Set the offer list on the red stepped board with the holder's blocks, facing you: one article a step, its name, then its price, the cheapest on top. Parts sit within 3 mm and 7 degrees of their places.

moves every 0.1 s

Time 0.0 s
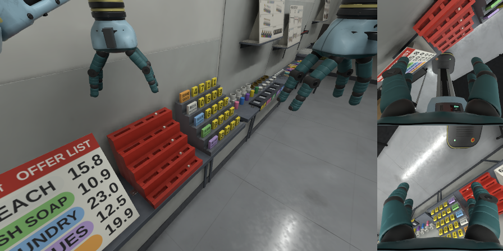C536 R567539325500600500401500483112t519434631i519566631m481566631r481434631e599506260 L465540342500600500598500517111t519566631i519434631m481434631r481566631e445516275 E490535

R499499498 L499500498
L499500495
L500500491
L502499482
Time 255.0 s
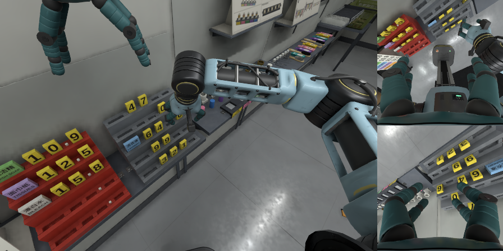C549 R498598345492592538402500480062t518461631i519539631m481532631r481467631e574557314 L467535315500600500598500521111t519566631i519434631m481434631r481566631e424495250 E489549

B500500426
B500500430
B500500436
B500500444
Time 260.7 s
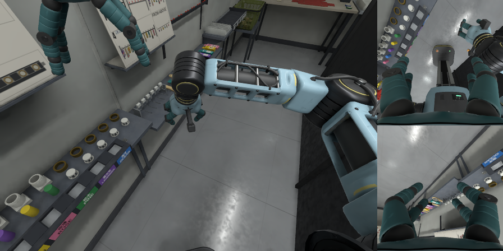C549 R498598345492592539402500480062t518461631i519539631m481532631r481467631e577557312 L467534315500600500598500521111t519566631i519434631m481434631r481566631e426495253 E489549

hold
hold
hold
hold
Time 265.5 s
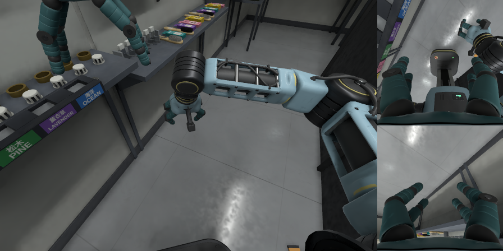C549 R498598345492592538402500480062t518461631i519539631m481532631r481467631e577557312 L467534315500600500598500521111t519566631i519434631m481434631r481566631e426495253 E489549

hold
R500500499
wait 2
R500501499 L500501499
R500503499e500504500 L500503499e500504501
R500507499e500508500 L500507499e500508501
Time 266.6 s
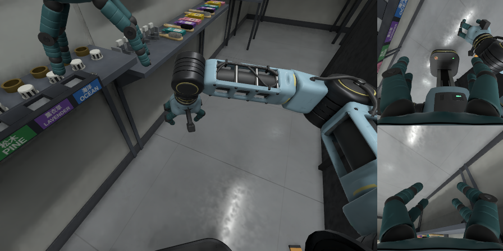C549 R498599345492592538402500480062t518461631i519539631m481532631r481467631e577557312 L467535316500600500598500521111t519566631i519434631m481434631r481566631e426495253 E489549

R500531499e500529500 L500532498e498528501
R500532500e500530500 L500533499e498529501
R500530500e500529500 L500530499e499529501
R500529500e500529500 L500529499e500529501
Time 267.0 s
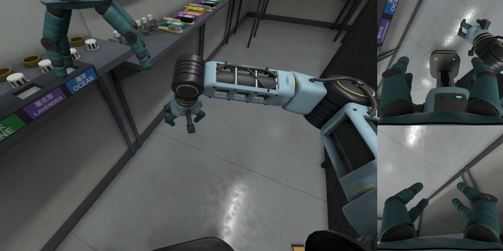C549 R498600345492592538402500480062t518461631i519539631m481532631r481467631e577558312 L467536315500600500598500521111t519566631i519434631m481434631r481566631e425496253 E489549

R500528499e500529500 L500528499e500529501
R500528499e500529500 L500528499e500529501
R500527499e500528500 L500527499e501529501
R500527499e500529500 L500527499e501529501
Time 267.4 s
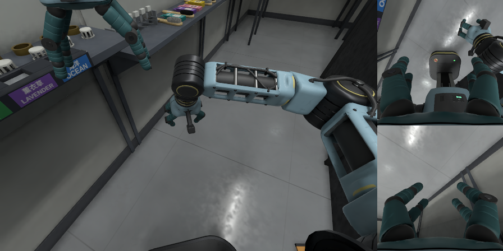C549 R498600345492592538402500480062t518461631i519539631m481532631r481467631e577558312 L467536315500600500598500521111t519566631i519434631m481434631r481566631e425496253 E489549

R500528499e500529500 L500528499e500529501
R500527499e499529500 L500528499e500529501
R500528500e500529500 L500529499e500529501
R500528500e499529500 L500528499e500529501
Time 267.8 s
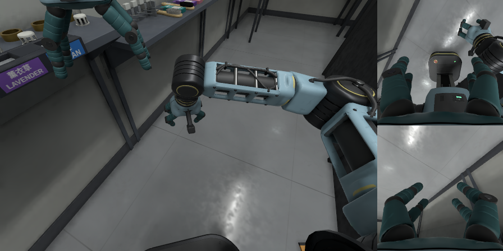C549 R498600345492592538402500480062t518461631i519539631m481532631r481467631e577558312 L467536315500600500598500521111t519566631i519434631m481434631r481566631e425496253 E489549

R500527499e500528500 L500527499e501529501
R500528499e500529500 L500528499e500529501
R500527499e500529500 L500528499e500529501
R500529500e500529500 L500529499e500529501
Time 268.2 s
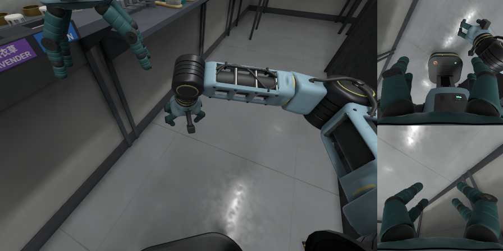C549 R498600345492592538402500480062t518461631i519539631m481532631r481467631e577558312 L467536315500600500598500521111t519566631i519434631m481434631r481566631e425496253 E489549

R500528500e500529500 L500528499e500529501
R500527499e499528500 L500527499e501529501
R500527499e500529500 L500527499e501529501
R500528499e500529500 L500528499e501529501
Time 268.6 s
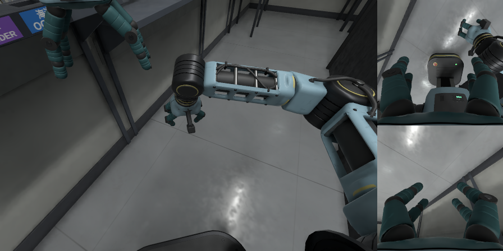C549 R498600345492592538402500480062t518461631i519539631m481532631r481467631e577558312 L467536315500600500598500521111t519566631i519434631m481434631r481566631e425496253 E489549

R500529499e500529500 L500529499e500529501
R500528500e500529500 L500528499e500529501
R500528500e500529500 L500528499e500529501
R500528500e500529500 L500528500e500529501
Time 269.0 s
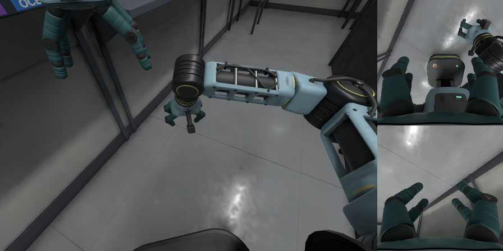C549 R498600345492592538402500480062t518461631i519539631m481532631r481467631e577558312 L467536315500600500598500521111t519566631i519434631m481434631r481566631e425496253 E489549

R500527499e499528500 L500527500e500529501
R500527499e499528500 L500527500e500529501
R500527499e500528500 L500527499e500529501
R500528499e500529500 L500528499e500529501
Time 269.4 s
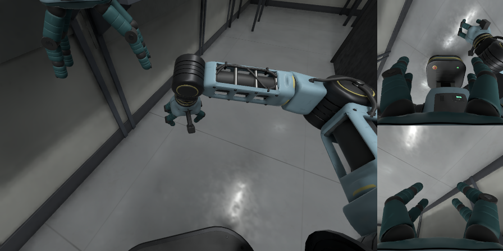C549 R498600345492592538402500480062t518461631i519539631m481532631r481467631e577558312 L467536316500600500598500521111t519566631i519434631m481434631r481566631e425496253 E489549

R500528500e500529500 L500528499e500529501
R500526500e499528500 L500527499e501528501
R500523500e499526500 L500523499e502528501
R500518499e499523500 L499519499e503525501
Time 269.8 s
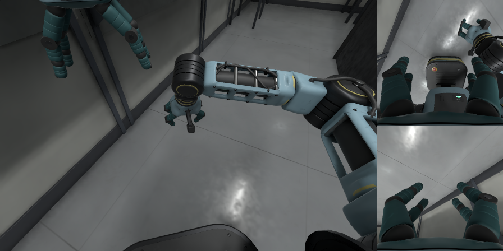C549 R498600345492592538402500480062t518461631i519539631m481532631r481467631e577558312 L467536316500600500598500521111t519566631i519434631m481434631r481566631e425496253 E489549

R500514499e499517500 L500514499e502519501
R500509499e499511500 L500509499e501512501
hold
hold
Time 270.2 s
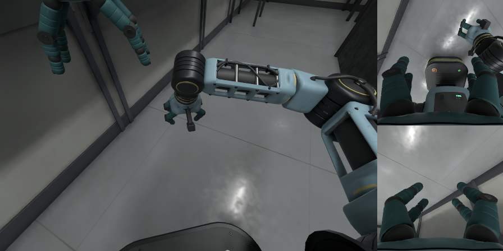C549 R498598345492592538402500480062t518461631i519539631m481532631r481467631e577557312 L467534315500600500598500521111t519566631i519434631m481434631r481566631e426495253 E489549

hold
hold
R503505500t500496500i500504500m500511500r500490500
R506511501
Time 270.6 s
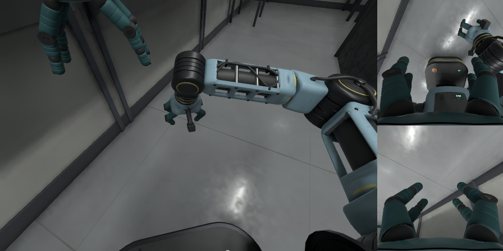C549 R498599345492592538402500480066t518459631i519540631m481537631r481464631e577557312 L467535316500600500598500521111t519566631i519434631m481434631r481566631e426495253 E489549

R513523503t500497500m500509500r500491500
R519533504
R525544505501500500500
R530551505502500500500
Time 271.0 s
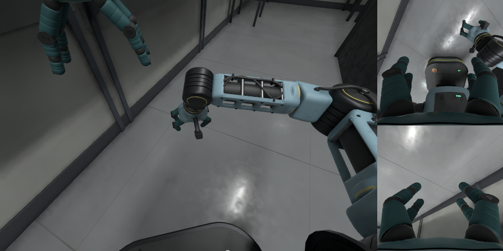C549 R504610347492592539402500480069t518457631i519543631m481542631r481458631e582561310 L467535316500600500598500521111t519566631i519434631m481434631r481566631e426495253 E489549

R533555503503500500500
R536556502503500501500
R537555500504500501500
R539555499504500501500
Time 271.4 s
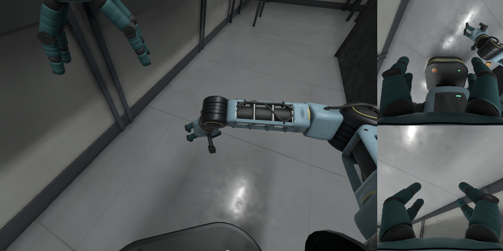C549 R515628348491590542402500480069t518457631i519543631m481543631r481457631e592568305 L467535316500600500598500521111t519566631i519434631m481434631r481566631e425495253 E489549

R540553496505500501500e530512477
R542552495506500501500
R543551492507500501500
R544550490507500501500
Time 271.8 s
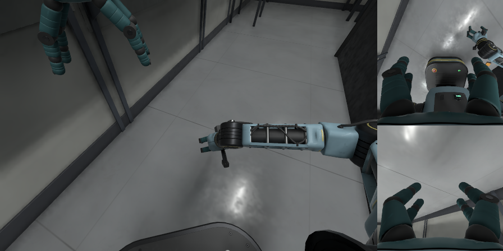C549 R529645346490587548402500480070t518457631i519543631m481543631r481457631e601572297 L467535316500600500598500521111t519566631i519434631m481434631r481566631e425495253 E489549

R545548488507499501500
R547546486508499501500
R549543483508500502500
R550541480509500502500
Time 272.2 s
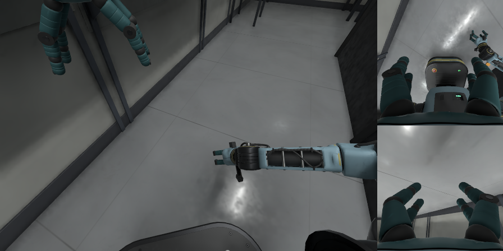C549 R544660343489583555402500480070t518457631i519543631m481543631r481457631e609575288 L467535316500600500598500521111t519566631i519434631m481434631r481566631e425495253 E489549

R551538478509500502500
R552535475509500502500
R553532473508499502500
R553529470508500501500
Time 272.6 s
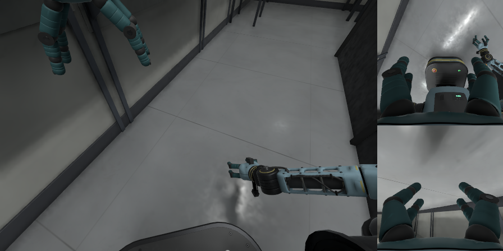C549 R560671335487577563402499480070t518457631i519543631m481543631r481457631e616576278 L467535316500600500598500521111t519566631i519434631m481434631r481566631e425496253 E489549

R554525468505501501500
R553521466502503500500
R553516465498505500500
R553513464496506499500
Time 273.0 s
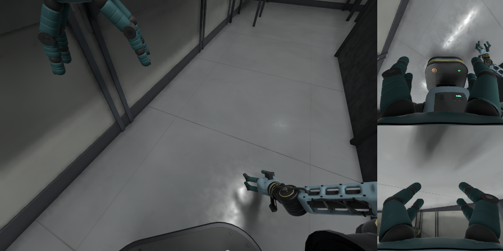C549 R575677326488575565402499483070t518457631i519543631m481543631r481457631e620573270 L467535316500600500598500521111t519566631i519434631m481434631r481566631e425496253 E489549

R553511464495506499500
R553509463495506499500
R553507462495506499500
R553506462495506499500
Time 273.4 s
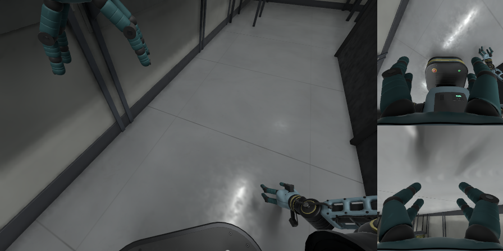C549 R595681313493579561400499490070t518457631i519543631m481543631r481457631e623568265 L467535316500600500598500521111t519566631i519434631m481434631r481566631e425496253 E489549

R553505462495506499500
R553505462495506500500
R553504461496505499500
R553504461496505499500
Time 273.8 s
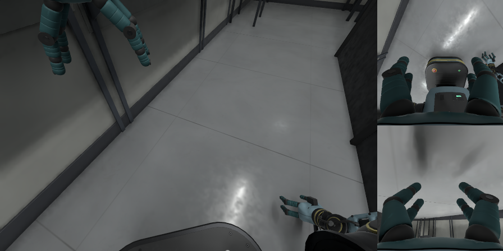C549 R612683301497582557400499496070t518457631i519543631m481543631r481457631e625563262 L467535316500600500598500521111t519566631i519434631m481434631r481566631e425496253 E489549

R552503460497504499500
R552503459497503500500
R551503458498503500500
R549504457498502500500
